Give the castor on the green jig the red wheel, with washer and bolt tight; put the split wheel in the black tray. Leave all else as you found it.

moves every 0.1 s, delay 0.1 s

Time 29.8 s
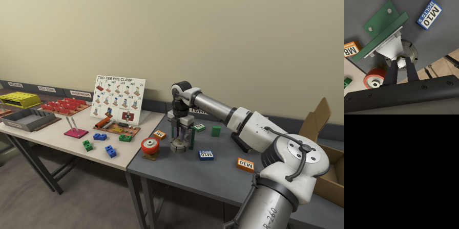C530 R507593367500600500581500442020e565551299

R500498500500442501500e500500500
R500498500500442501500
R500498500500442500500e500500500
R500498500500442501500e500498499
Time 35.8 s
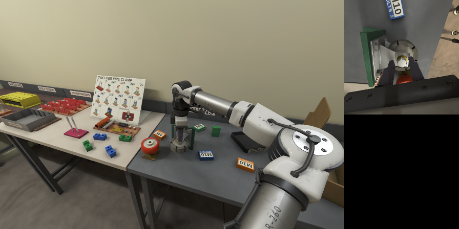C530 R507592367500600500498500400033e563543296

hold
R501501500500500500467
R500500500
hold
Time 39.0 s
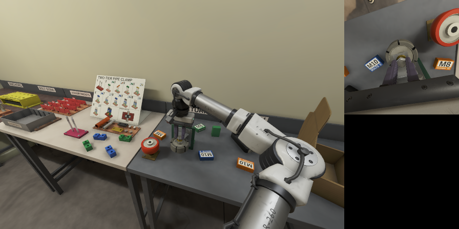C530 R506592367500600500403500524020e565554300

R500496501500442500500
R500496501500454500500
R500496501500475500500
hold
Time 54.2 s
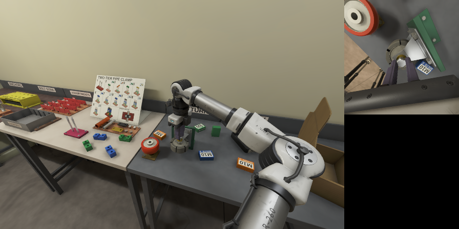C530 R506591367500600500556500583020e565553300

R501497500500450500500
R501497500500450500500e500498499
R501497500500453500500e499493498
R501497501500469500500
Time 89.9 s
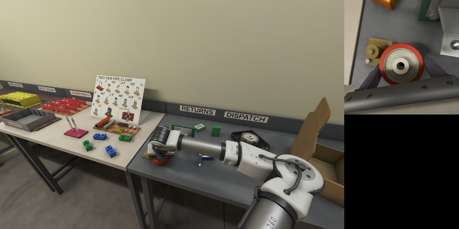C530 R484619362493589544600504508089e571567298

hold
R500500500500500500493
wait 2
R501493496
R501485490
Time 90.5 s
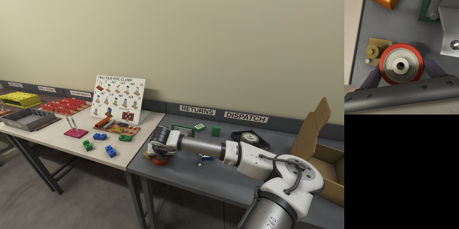C530 R484619362493589544600504508089e571567298

R502478485500500499500
R503474482499500498500
R511471478498503498500
R521472474498506497500
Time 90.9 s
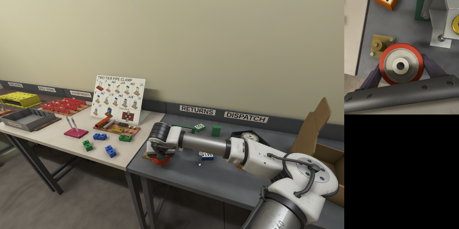C530 R485610356495590544600502508089e572562295

R533482478499509498500
R538493487499510499500
R533500503499508500500
R523501515500505500500
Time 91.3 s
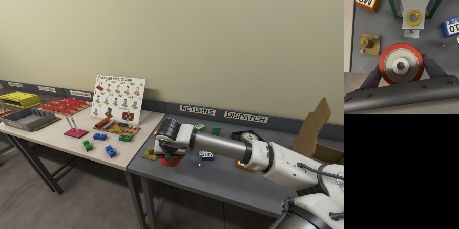C530 R498604349502591542600500496089e577558284

R513501521
R508500519
R504499512
hold
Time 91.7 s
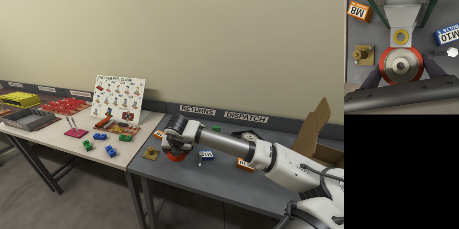C530 R503605356503591542600500493089e578559282

hold
hold
R501500503
R501500506
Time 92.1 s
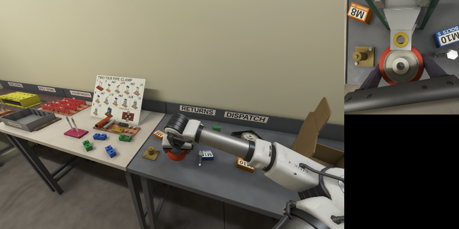C530 R503604357503590543600500493089e578559283

R502500508
R502499507
R502499507
R502499507
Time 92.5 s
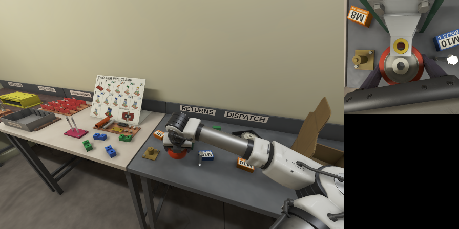C530 R504605360503591542600500493089e578559284

hold
hold
hold
R502500505
R504500511
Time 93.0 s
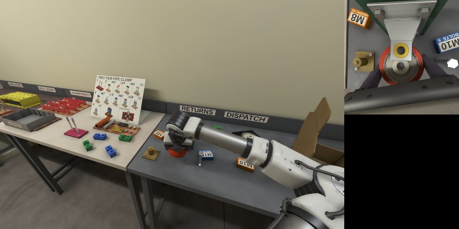C530 R504604361503590543600500493089e577559284

R505500514
R504499514
R503499511
R502499507
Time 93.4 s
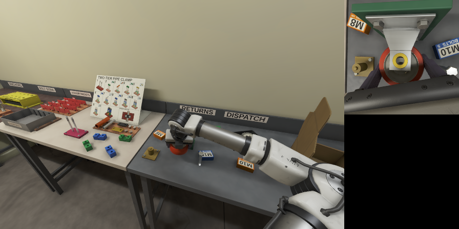C530 R506605366503591542600500493089e577560286

R501500503
hold
hold
R500499500
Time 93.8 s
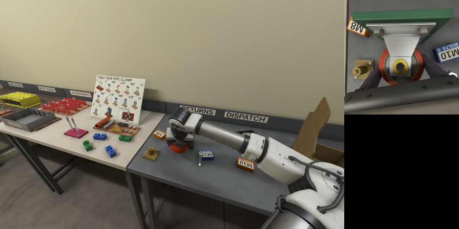C530 R507605368503590543600500493089e576560287

hold
hold
R500500500
R500501500500500500521
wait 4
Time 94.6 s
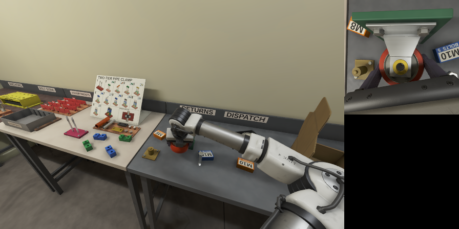C530 R507605368503590543600500493094e576560287

hold
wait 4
R500492499
R500482497
R500468494
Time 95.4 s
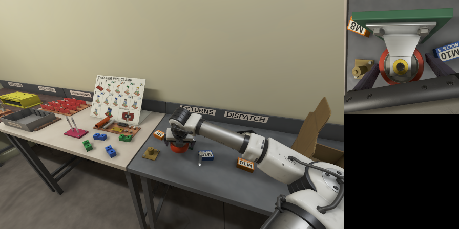C530 R506604368503591542600500493110e576560287

R501459492499500500493
R504453490497500500500
R510455488494500500500
R521470486489500501500
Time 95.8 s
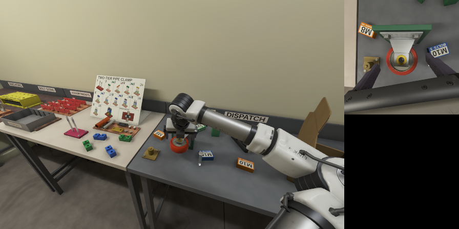C530 R507589365503591541600500493109e575552284

R531487484484500501493
R538498483481500501500e505504493
R538502483481500501493
R536511484481500501500
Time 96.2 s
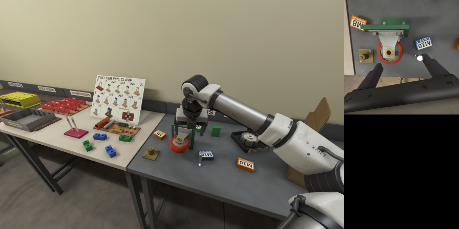C530 R518581359502597523600500493096e576550281

R532520485483500501493e504501492
R521531490489500501500e504499490
R510537496495500500493e505505492
R502534499e504509497
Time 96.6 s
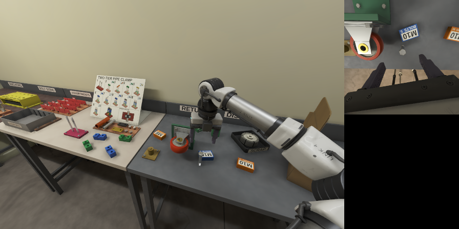C530 R530588353500600501600500493082e578551278

R500524500500500500493e503510500
R500512500
R500504500501500500493
hold
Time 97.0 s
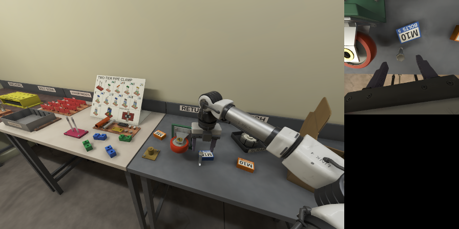C530 R531598353500600500600500493068e579554277

R499500500500500500493
hold
R500500500500500500495
R500503501
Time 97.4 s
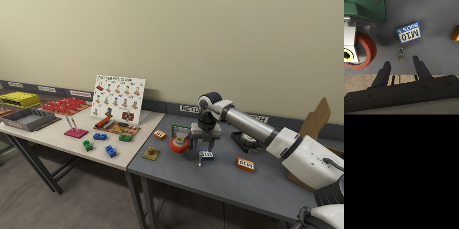C530 R531599353500600500600500493054e579555277

R498510501500499500500
R498515501
R499515501
R500511500
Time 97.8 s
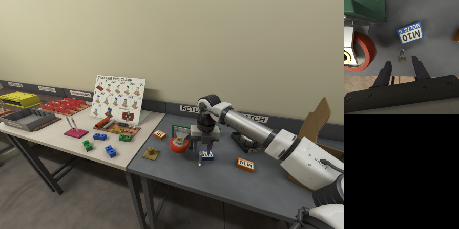C530 R530602353500600500600500494049e580556277

R499505500500499500500
hold
hold
R500500500500500500460
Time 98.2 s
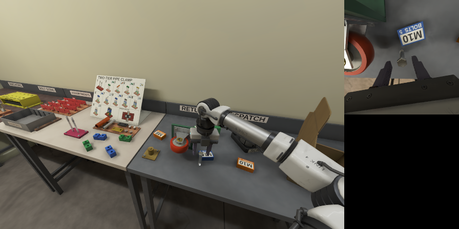C530 R530605354500600500600500495049e580557278

R500500500500500500460
R500500500500500500460
hold
R500500500500500500466
hold
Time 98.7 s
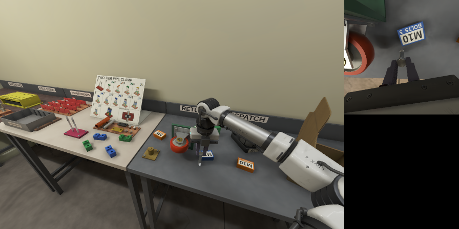C530 R530605354500600500600500495021e580557278

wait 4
R500491500
R500481500
R500466500
R500456500
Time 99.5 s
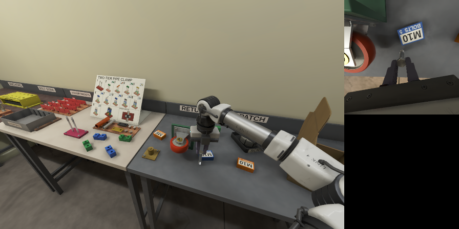C530 R530601353500600500600500495020e579556277

R500451500
R500453500500499500500
R499462501500493500500
R497472502500487500500
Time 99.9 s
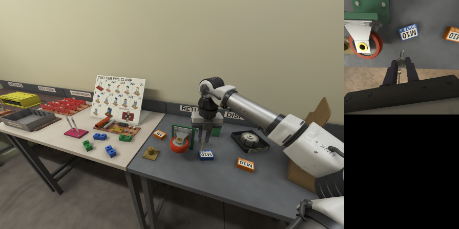C530 R530583354500600500600500496020e576547278

R496482503500482500500
R496488503500480500500
R496491503500480500500
R495493503500479500500
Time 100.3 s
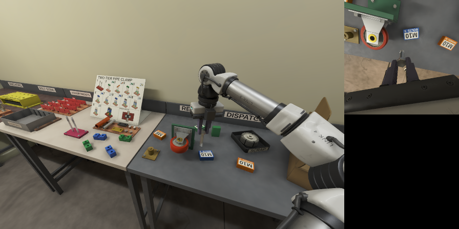C530 R529574354500600500598500518020e574545280

R493493504500472500500e495496506
R491493505500463500500e494495507
R489493505500454500500e494500511
R488494506500448500500e493498511
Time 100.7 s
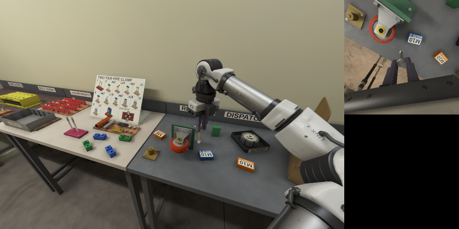C530 R526571356500600500584500554020e572544283

R488496507500446500500e493499511
R487497507500445500500e493501512
R487499507500445501500e493500511
R487499508500445501500e493501512
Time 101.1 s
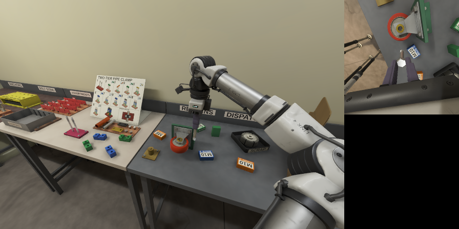C530 R521570359500600500526500596020e570544289

R488500507500445500500e492497509
R487500507501445500500e493500510
R487500507500445500500e493502511
R487499507500445500500e492499510
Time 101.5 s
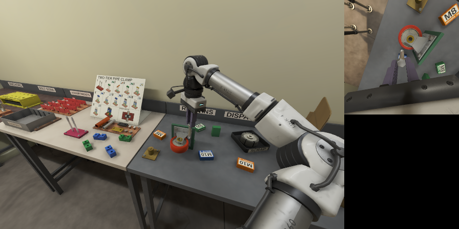C530 R516570361500600500452500588020e567544293

R488500507500445500500e492501511
R488500507500445500500e492500509
R488501507500448500500e493499508
R489503506500453500500e494503509
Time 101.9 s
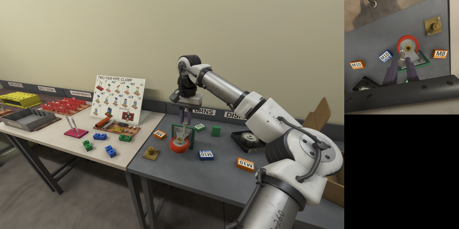C530 R511569364500600500405500530020e563544297

R492504505500463500500e496507509
R494507503500473500500
R496510502500483500500
R497511501500489500500
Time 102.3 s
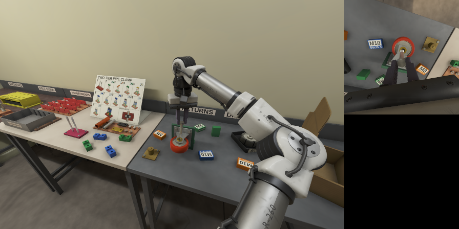C530 R508571366500600500403500477020e561546301

R499508501500494500500
hold
hold
hold
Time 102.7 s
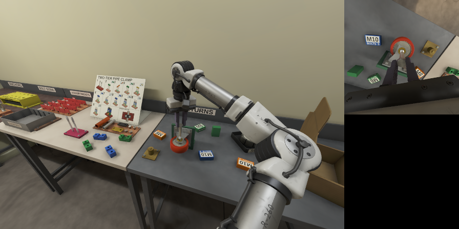C530 R507574367500600500406500467020e562548302

R500502501
R499506502
R499508502
R500509501
R500509500
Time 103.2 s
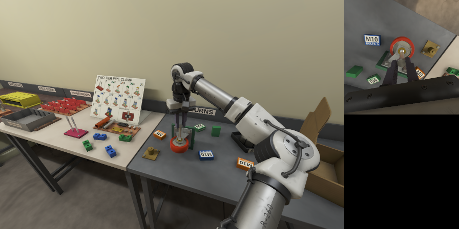C530 R507576367500600500406500467020e562549302

R500509500
hold
hold
hold
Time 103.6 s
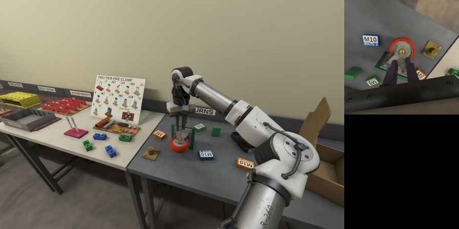C530 R507580367500600500406500467020e563551302

R500507500e502496496
R500514500e503493493
R500519500e504497494
R500520500e504504497
